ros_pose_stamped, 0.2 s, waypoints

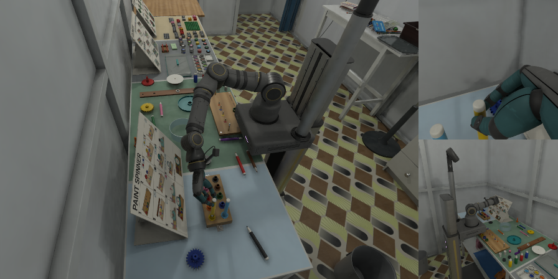R 409 421 158, -56 49 -67, 65 76 2, 3, tips 13 28 104, 13 50 105, 6 37 55. Base. Camera 525 754 858, -17 -65 -74, -98 20 5
pose: {position: {x: 0.4091, y: 0.4209, z: 0.1584}, orientation: {x: -0.310, y: -0.858, z: -0.150, w: 0.381}}
gripper: {position: 0.0027}
thumb: {thumb_x: 0.0128, thumb_y: 0.0282, thumb_z: 0.1040}
index: {index_x: 0.0134, index_y: 0.0499, index_z: 0.1053}
middle: {middle_x: 0.0056, middle_y: 0.0371, middle_z: 0.0551}
base: {forward: 0.0000, left: 0.0000, turn_left: 0.000}

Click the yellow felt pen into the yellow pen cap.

pose: {position: {x: 0.4101, y: 0.4215, z: 0.1477}, orientation: {x: -0.309, y: -0.859, z: -0.153, w: 0.378}}
gripper: {position: 0.0000}
thumb: {thumb_x: 0.0138, thumb_y: 0.0430, thumb_z: 0.1001}
index: {index_x: 0.0152, index_y: 0.0360, index_z: 0.1003}
middle: {middle_x: 0.0056, middle_y: 0.0371, middle_z: 0.0541}
base: {forward: 0.0000, left: 0.0001, turn_left: 0.000}
